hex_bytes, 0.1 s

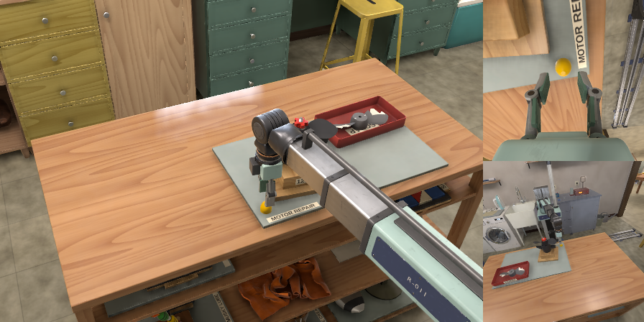R 80 973 998, 0 100 0, 26 0 -97, 45. Base. Camera 1044, 1 65 76, 100 -1 0

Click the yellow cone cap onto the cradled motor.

80B7FD86980080080086D800800800
